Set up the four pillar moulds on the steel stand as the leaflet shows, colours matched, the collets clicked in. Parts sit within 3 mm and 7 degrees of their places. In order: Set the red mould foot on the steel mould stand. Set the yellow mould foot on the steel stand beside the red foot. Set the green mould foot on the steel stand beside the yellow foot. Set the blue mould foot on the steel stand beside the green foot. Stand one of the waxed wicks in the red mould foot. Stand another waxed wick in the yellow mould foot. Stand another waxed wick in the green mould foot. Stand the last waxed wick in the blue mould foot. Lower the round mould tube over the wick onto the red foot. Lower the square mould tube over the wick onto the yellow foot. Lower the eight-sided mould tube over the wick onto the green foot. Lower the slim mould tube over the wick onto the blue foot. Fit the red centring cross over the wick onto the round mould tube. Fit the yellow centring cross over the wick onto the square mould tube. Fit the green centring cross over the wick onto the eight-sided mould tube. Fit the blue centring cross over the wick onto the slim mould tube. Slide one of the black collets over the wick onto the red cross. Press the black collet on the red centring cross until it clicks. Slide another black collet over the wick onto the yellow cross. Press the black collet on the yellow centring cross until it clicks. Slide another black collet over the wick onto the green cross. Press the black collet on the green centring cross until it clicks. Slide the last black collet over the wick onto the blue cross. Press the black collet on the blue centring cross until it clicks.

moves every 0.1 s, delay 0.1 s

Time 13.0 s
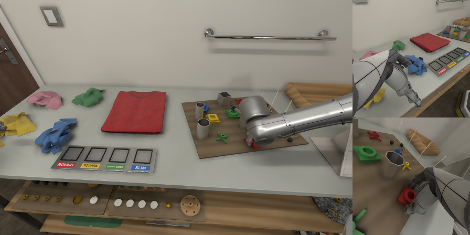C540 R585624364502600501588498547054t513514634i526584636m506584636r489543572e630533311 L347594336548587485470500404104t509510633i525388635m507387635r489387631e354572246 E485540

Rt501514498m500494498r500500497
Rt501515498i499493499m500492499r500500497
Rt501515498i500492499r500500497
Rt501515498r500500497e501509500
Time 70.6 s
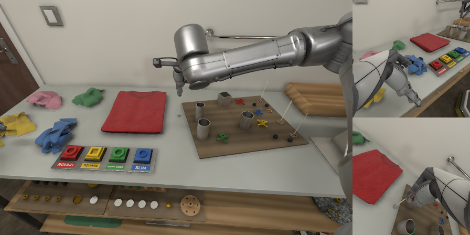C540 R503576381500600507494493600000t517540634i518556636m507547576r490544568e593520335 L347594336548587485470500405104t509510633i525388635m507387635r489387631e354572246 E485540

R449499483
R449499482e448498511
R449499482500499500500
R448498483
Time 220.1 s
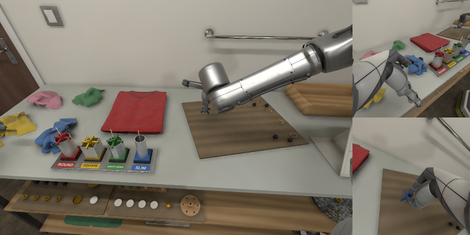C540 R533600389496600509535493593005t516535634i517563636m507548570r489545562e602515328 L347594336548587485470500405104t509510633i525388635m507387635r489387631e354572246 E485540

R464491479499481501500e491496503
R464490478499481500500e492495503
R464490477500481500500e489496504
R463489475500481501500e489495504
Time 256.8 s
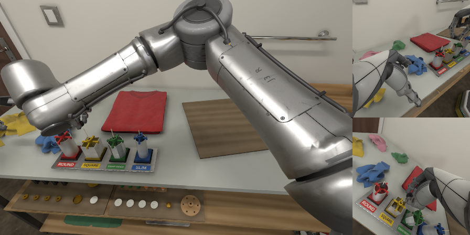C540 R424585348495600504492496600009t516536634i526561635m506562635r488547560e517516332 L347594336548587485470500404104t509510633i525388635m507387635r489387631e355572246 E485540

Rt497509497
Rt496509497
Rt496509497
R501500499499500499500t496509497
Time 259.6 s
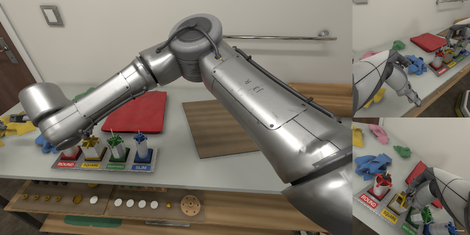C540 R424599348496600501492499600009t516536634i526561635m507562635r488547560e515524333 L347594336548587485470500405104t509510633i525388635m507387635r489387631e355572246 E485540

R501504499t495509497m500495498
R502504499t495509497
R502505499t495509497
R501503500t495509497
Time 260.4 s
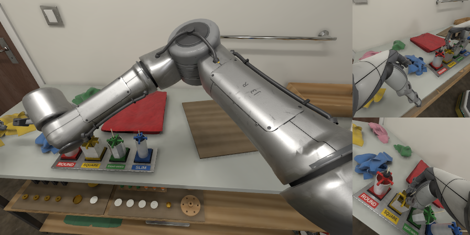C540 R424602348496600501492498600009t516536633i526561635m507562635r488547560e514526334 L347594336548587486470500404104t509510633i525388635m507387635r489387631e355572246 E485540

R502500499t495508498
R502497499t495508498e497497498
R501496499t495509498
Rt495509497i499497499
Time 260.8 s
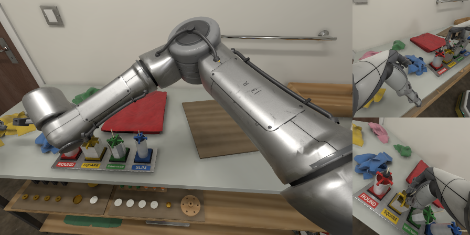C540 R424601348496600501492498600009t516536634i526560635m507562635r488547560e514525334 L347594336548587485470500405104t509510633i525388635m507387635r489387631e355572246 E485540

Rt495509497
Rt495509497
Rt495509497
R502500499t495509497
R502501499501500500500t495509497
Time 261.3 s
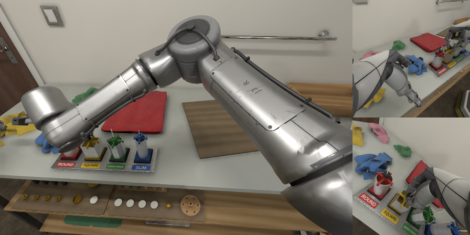C540 R424601348496600501491498600009t516536634i526561635m507562635r488547560e514524333 L347594336548587485470500405104t509510633i525388635m507387635r489387631e355572246 E485540

R501502500t495509497
R501502500t495509497
Rt495509497
R501500499t495509497
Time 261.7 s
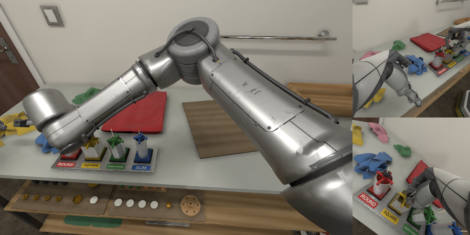C540 R424602348496600502492498600009t516536634i526561635m507562635r488547560e514525333 L347594336548587485470500405104t509510633i525388635m507387635r489387631e355572246 E485540

Rt495509497
Rt495509497
Rt495509497
Rt498504499i499498499m500498499
Rt500500501i500499500m500499500
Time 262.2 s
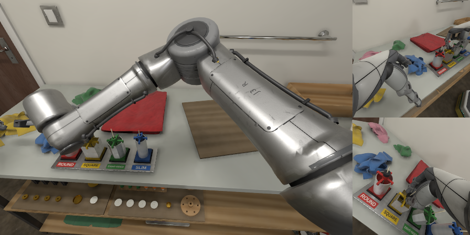C540 R424602348496600502492498600009t516536633i526561635m507562635r488547560e514525333 L347594336548587485470500405104t509510633i525388635m507387635r489387631e355572246 E485540

Rt500499500i500501500m500501500
hold
Rt500500499i500502500m500501500
Rt500499500i500502500m500502500
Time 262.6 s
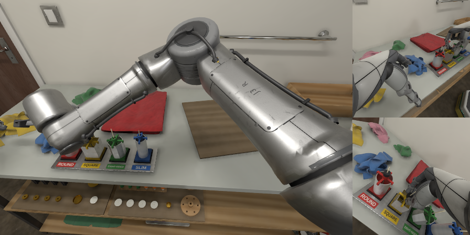C540 R424602348496600502491498600012t516534634i526562635m507563635r488547560e514525333 L347594336548587485470500405104t509510633i525388635m507387635r489387631e355572246 E485540

Rt499495500i500506500m500506500
Rt499493500i500510500m500511500r500498505
Rm500508500r500499505
Rt500498500m500504500r501499506
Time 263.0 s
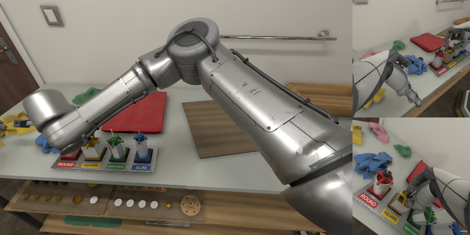C540 R424602348496600502492498600022t515530634i526568635m507569635r488546561e514525333 L347594336548587485470500405104t509510633i525388635m507387635r489387631e355572246 E485540

Rr501499506
hold
Ri499500500r500498504
Rr500499502
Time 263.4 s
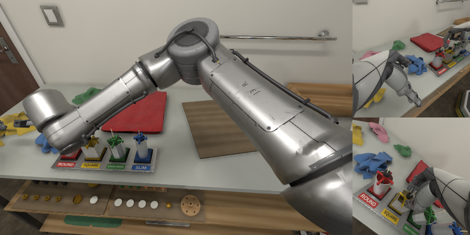C540 R424602348496600502492498600029t515528634i526573635m507573635r489545569e514525333 L347594336548587485470500405104t509510633i525388635m507387635r489387631e355572246 E485540

R502496499
R502490499
R502488498501500501500
R502490496
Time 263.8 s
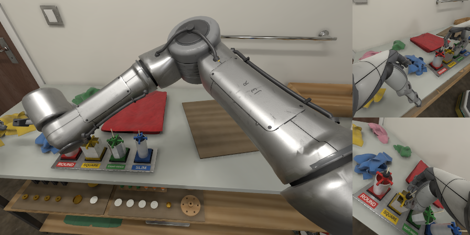C540 R424601348496600502491498600029t515528634i525573635m507573635r489543571e514524333 L347594336548587485470500405104t509510633i525388635m507387635r489387631e355572246 E485540

R502494493501500501500
R502497490
R502499489
R502499490
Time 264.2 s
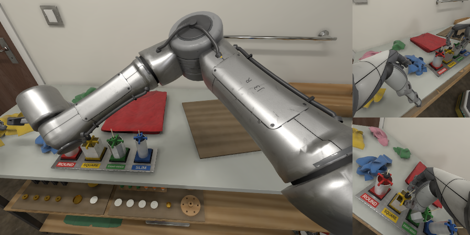C540 R425598345495600503491496600029t515528634i525573635m507573635r489543571e515523333 L347594336548587485470500405104t509510633i525388635m507387635r489387631e355572246 E485540

R502500493
R502502496
R502506499
R502509499
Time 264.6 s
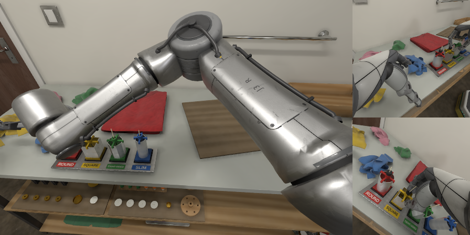C540 R425599342495600503491496600029t515528634i525573635m507573635r489543571e514523333 L347594336548587485470500405104t509510633i525388635m507387635r489387631e355572246 E485540

R502511498
R502515498e496508500
R502517498i501500501m500501502
hold
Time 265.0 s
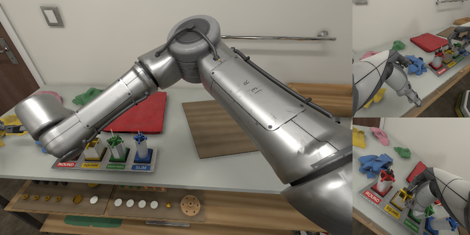C540 R424600343494600505492494599028t515528634i525572634m507572634r489543571e513524334 L347594336548587486470501405104t509510633i525388635m507387635r489387631e354572247 E485540

Ri501501502
hold
R502513498m500502503
R502507498i501503502
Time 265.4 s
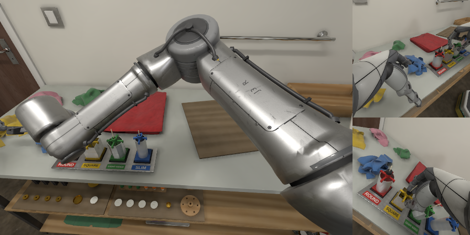C540 R424600344494600507492493599027t515528634i525571635m507571634r489543571e513524334 L347594337548587486470501405104t509510633i525388635m507387635r489387631e354572247 E485540

R502501498m500503503
R502495498
R502493498498500500500
R502494499i500500499
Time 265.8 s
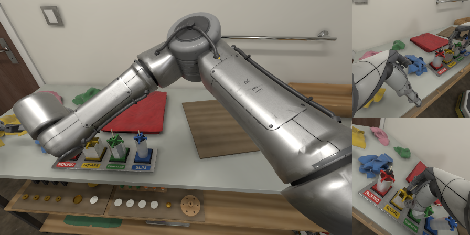C540 R425599342495600504491495600029t515528634i526574637m507573636r489543571e514523333 L347594336548587485470500404104t509510633i525388635m507387635r489387631e355572246 E485540

R502496499i499499499m500499499
Rm500499498
hold
R501494499t499497500i500503499m500503499
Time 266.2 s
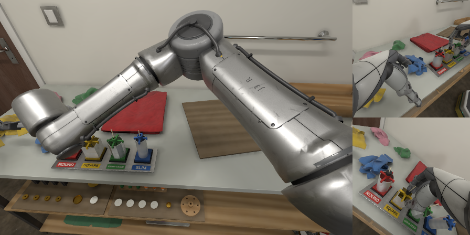C540 R425598342495600504491496600029t515528634i526573636m507573636r489543571e515522333 L347594336548587486470500405104t509510633i525388635m507387635r489387631e355572246 E485540

R501486499t499493501i500507500m500507500
R502479499t499491500i500509500m500509500
R503475500e502485496
R508477502
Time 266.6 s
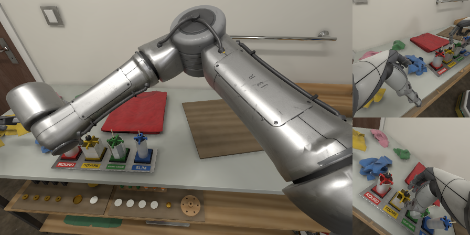C540 R425593342495600503492496600041t514522634i525579636m507580635r489543571e516520333 L347594336548587485470500405104t509510633i525388635m507387635r489387631e355572246 E485540

R518482506t500499500
R533489513500502500500
R545496519500503500500
R552501521500503500500e544497513
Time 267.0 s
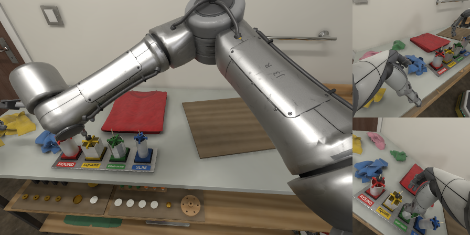C540 R433585345495600504492496600047t513519634i525582636m507583635r489543571e524514335 L347594336548587486470500404104t509510633i525388635m507387635r489387631e355572246 E485540

R554503522499503500500e546498511
R553504521499504500500e546500509
R553506521500504499500
R553507521500504499500
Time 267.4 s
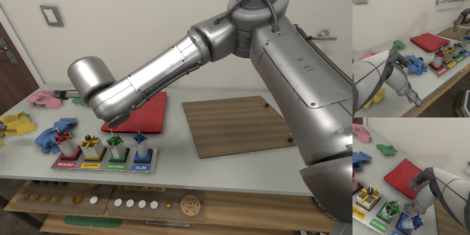C540 R455586355494600503497496600047t513519634i525582636m507583635r489543571e545513339 L347594336548587486470500404104t509510633i525388635m507387635r489387631e354572246 E485540

R553508522500505500500
R553508522500505500500e545505500
R553509521500505499500e543504497
R553508521500505499500e543506495
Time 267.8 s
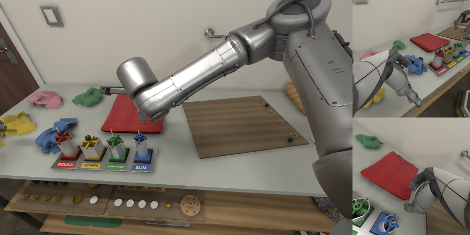C540 R477590364494600504504496600047t513519634i525582636m507583635r489543571e566515340 L347594336548587485470500404104t509510633i525388635m507387635r489387631e354572246 E485540

R553508521500506500500e543507493
R553508522500506500500e543506491
R553508522500505500500e539509490
R553508521500505500500e538508488
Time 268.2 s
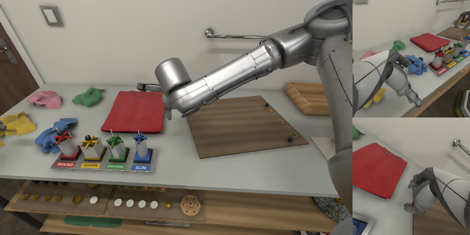C540 R500594374495600504512496599047t513519634i525582636m507583635r489543571e585517337 L347594336548587486470500404104t509510633i525388635m507387635r489387631e354572246 E485540

R553508521500506500500e536506486
R553508522500506500500e534507485
R553508521500506500500e530507485
R553508521500506499500e528507485
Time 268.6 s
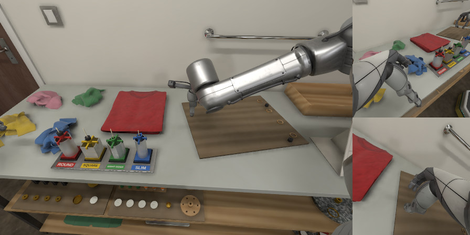C540 R522598384495600504520497598047t513519634i525582636m507583635r489543571e602520331 L347594336548587486470500405104t509510633i525388635m507387635r489387631e354572246 E485540

R553508522501506500500e526507485
R553508521501506500500e524507485
R553508521500506500500e521506486
R553508521500505500500e516505488
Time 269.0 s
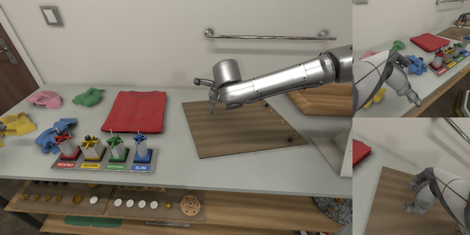C540 R544601393496600505529497596047t513519634i525582636m507583635r489543571e614522323 L347594336548587486470500404104t509510633i525388635m507387635r489387631e354572246 E485540

R553507522501505500500
R553507522501505500500
R553508521501505500500
R552508521500505500500e507505495
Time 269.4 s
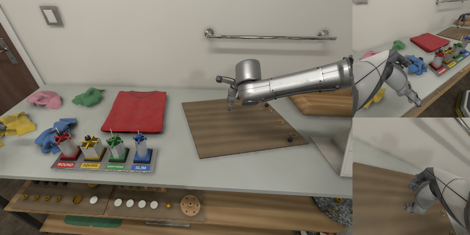C540 R567605403496600505536497593047t513519634i525582636m507583635r489543571e622525317 L347594336548587486470500404104t509510633i525388635m507387635r489387631e354572246 E485540

R552508521500505500500e504504497
R552507521501505499500e503507499
R552507521501505499500e501507501
R552507521501504500500e499506503
